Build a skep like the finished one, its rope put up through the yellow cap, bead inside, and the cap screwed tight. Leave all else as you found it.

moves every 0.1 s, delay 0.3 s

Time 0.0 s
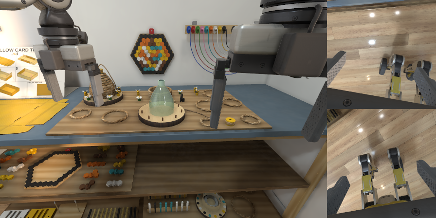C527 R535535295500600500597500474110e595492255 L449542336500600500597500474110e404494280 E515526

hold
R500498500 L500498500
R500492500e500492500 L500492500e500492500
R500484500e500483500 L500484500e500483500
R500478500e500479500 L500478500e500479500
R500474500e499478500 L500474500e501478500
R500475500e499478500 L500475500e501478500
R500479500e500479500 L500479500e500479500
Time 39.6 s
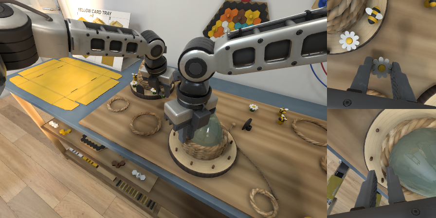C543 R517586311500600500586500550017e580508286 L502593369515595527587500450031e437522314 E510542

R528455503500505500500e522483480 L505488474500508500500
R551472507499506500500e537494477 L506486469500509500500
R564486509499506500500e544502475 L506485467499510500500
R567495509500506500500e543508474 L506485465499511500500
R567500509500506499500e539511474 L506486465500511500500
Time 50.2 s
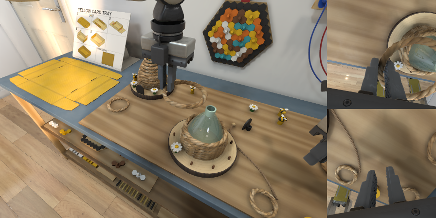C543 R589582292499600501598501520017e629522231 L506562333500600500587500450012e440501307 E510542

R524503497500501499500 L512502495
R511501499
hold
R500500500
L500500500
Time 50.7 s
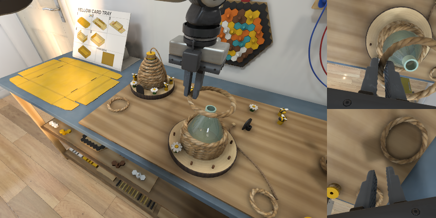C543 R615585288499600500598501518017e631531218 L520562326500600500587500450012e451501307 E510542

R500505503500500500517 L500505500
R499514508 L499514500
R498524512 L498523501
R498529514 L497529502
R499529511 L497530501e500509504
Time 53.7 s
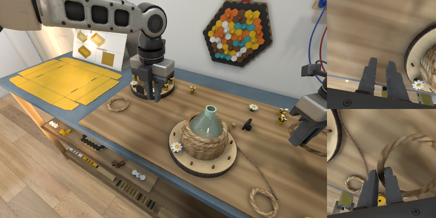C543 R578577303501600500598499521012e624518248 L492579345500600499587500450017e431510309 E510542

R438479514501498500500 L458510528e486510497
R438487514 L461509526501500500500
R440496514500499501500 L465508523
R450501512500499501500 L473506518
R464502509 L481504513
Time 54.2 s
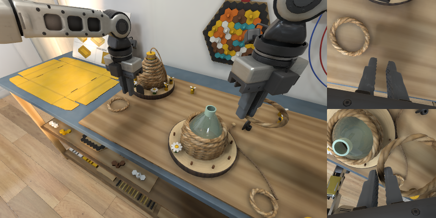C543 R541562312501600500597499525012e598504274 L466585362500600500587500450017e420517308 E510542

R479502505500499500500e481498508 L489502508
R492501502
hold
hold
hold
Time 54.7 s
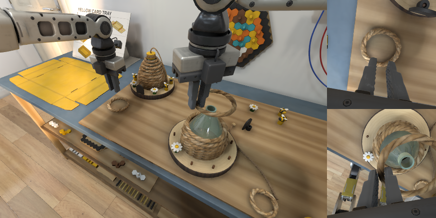C543 R520562317500600499596500526012e583503282 L455587369500600500587500450017e419521308 E510542

hold
R500506499 L500507500500500500540
R500513499 L500514500500500500540
R498519499 L500520500500500500540
R497521499 L500522500500500500540
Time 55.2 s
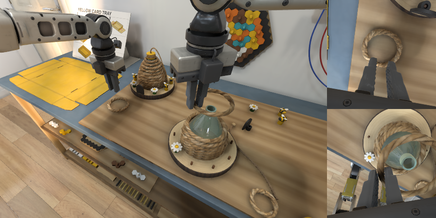C543 R520563317500600500596500526012e583503282 L455588369500600500587500450034e419521308 E510542

R497521499 L500521500500500500539
R497519499 L500519500e503506502
R498516500 L500517500
R499512500 L500515500
R500510500 L500514500
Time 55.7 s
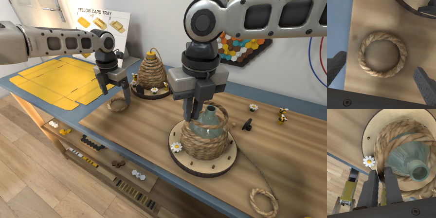C543 R519573316500600500596500526012e583507284 L455599369500600500587500450110e419526309 E510542

R500509500 L500511500
Re499498500 L500506500
hold
hold
hold
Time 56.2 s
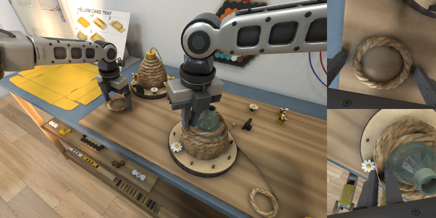C543 R519579316501600500596499526012e582510286 L455606369500600500587500450110e420529310 E510542

R500500499500500501510 L500500500500500500475
R500500499500500501504
hold
R500501500
R499494500 L500493500
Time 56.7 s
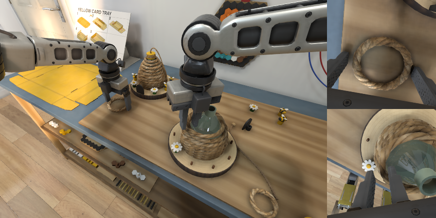C543 R519579316500600500596500526019e582510286 L455606369500600500587500450091e421529310 E510542

R499481499 L500481500500500500492
R508468493499500500500 L507470495
R526461483498501499500 L519464487e500478497
R541464474497501499500 L532463480e504475497
R550472468495501499500 L543466473e509476498
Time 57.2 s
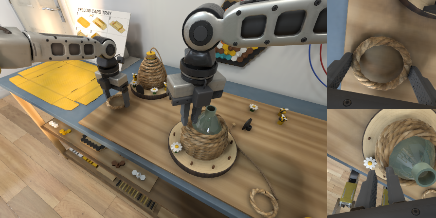C543 R519573315500600499596500526016e583508285 L456601369500600500587500450091e420527310 E510542

R555485466494502498500 L548470470
R557501465494502498500e546507461 L548471468499500500500
R557514465495502498500e544514459 L548471469
R556522465495502498500e542522458 L548471469
R555527466495501498500e538527455 L549471469
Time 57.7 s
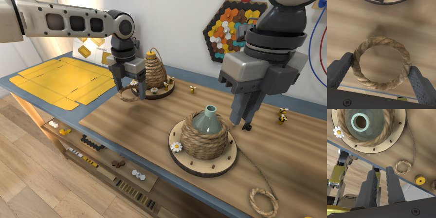C543 R543559300502600492597500524016e602503270 L476582356500600501587501450091e423515308 E510542

R554529466495501499500e533530451 L549472468
R554529466495502499500e527532448 L550475468
R554529466495502498500 L552479467
R553528467495501498500 L551487467
R550527469495501499500 L549495469e540493495
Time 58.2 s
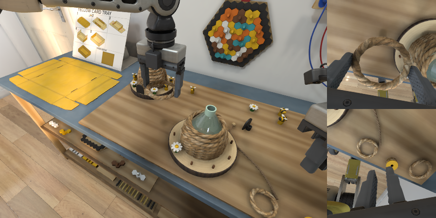C543 R576573279503598483598501520016e627519239 L506565336500600500587500450091e440503308 E510542

R542523474496501499500 L540500474
R531517481497501498500 L529502482
R519509489 L517502490
R508504495499500499500 L507501496
hold
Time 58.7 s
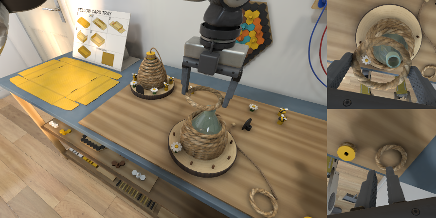C543 R599586265504597476598501518016e631533216 L528562322499600500587501450091e457500306 E510542

hold
hold
R501509498500500500540 L500508500
R501518496500500500540 L500517500
R502524494500500500540 L500523500
R502525494500500500540 L500525500e502507503
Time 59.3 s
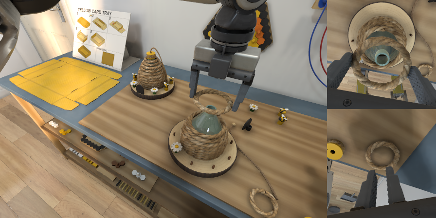C543 R602587262505597475598500518016e631535211 L531562320500600500587500450091e461500305 E510542

R501523494500500500537 L500522499
R501520495 L500517500
R501517495 L500514500
R501514496 L500511500
R500508498 L500506500
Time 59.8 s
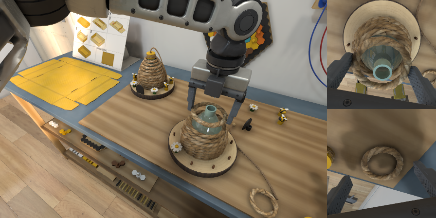C543 R603599260505597475598500518100e630537208 L531573320500600500587500450091e462504307 E510542

hold
R500500500
hold
R500500500500500500470 L500500500500500500510
hold
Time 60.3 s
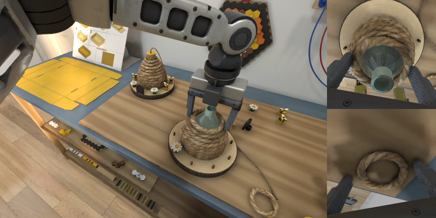C543 R603605258505597475598500518100e630538207 L531578320500600500587500450091e462506308 E510542

hold
hold
R500498500 L500498500
R500487500500500500492 L500492500
R498474502 L500484500
R487466511 L499475500
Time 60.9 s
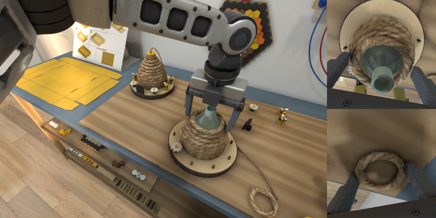C543 R603605258505597475598500518077e630538207 L531578320500600500587500450101e462506308 E510542

R475464521499499500500 L495470500
R464466531499498500500 L481475499e481484495
R457469536 L466484498e467485497
R454470538500499500500 L457492498e458491498
R454471539501498501500 L454498498e455495497
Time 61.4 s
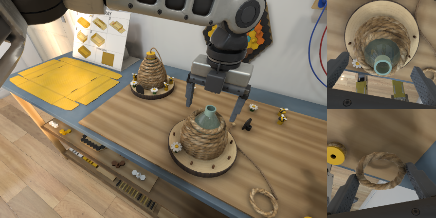C543 R596590264505597474598500519077e631532221 L529567320500600500587500450101e457500306 E510542

R454472539501498501500 L453500497e454498495
R454472538 L453500497e454500492
R454473538500499500500 L452500497e455502490
R454474539500498500500 L452500497e455504487
R453477540500498500500 L453500497e457506485
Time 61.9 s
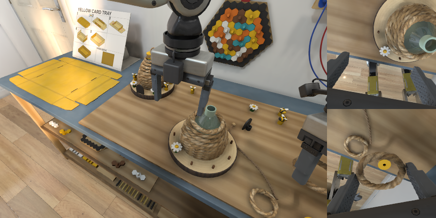C543 R571573286506597475598500522077e620516255 L505564318500600500587500450101e433498303 E510542

R452483541501498500500 L455500497e459508483
R453491540501498501500 L460500497e464508483
R457498536 L467500498
R468502528501499500500 L475500499
R479503520 L483500499
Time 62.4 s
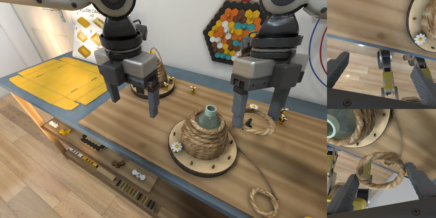C543 R547561306507596474597500524077e600508275 L482564317500600500587500450101e413500297 E510542

R490502510e486499506 L492500499
R497502503500499500500
hold
R501501500500500500500
R501502500
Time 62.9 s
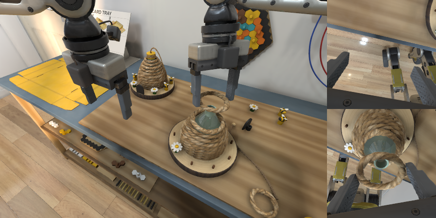C543 R531561319507597475597500526077e582509285 L470564316500600500587500450101e402504291 E510542

R501510499
R501519499
R501523500
R500522500
R500519500
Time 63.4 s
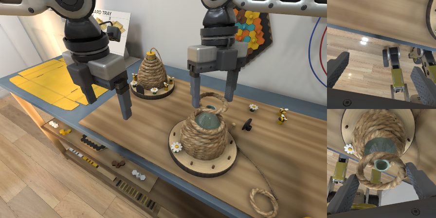C543 R532565319507597475596500527077e583511286 L470564316500600500587500450101e402504291 E510542

R500515500
R500508500
hold
hold
R500500500500500500510 L500500500500500500485
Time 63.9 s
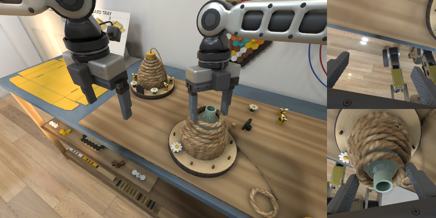C543 R532574319507597475596500527077e583515287 L470564316500600500587500450101e402504291 E510542

hold
hold
hold
R500497500 L502500499500501500500
R500487500e499491497 L512502495501504500500
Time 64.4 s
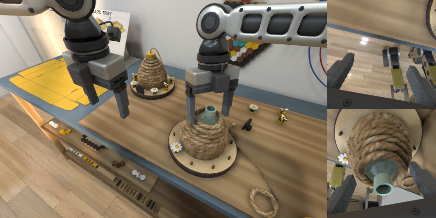C543 R532575319507597475596500527087e583516287 L470564316500600500587500450086e402504291 E510542

R503476501e500486495 L524504490502508499500
R518470505503502501500e512485490 L539506484503513498500
R535472510505503502500e525488484 L552508479503517497500
R550487514507505502500e534496480 L559509476503519497500
R558502517509506502500e538503478 L560509475504520496500
R560513518510506501500 L561509475503521495500
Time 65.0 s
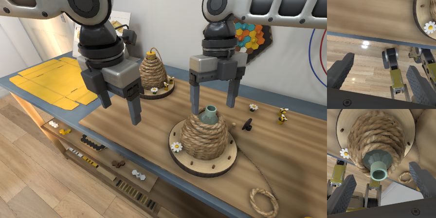C543 R537564321506597478597500525087e589509282 L483566311502600503578500438086e415500298 E510542

R559520517510506501500 L562509474503521495500e556498513
R557526517509506501500 L561511474502520495500e558501508
R557528517509505501500 L561513475502520495500e556507506
R556527517510505501500 L560516476502521494500e556513503
R556527517510506501500 L559520476502521494500e554517500
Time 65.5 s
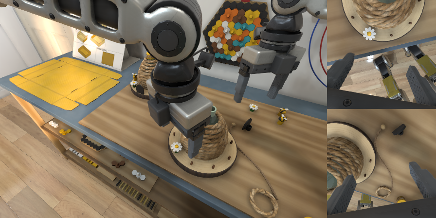C543 R565567329501600493599500515087e605513273 L513571298510599507552500414086e438498305 E510542

R553526516509506500500 L554524477501519494500e549521498
R549523514508505500500 L548525480501517495500e542523497
R537517511506504500500 L536521486501514496500e531520497
R525512507505503500500 L524514491500509497500e520514497
R511505504 L511507497500504498500
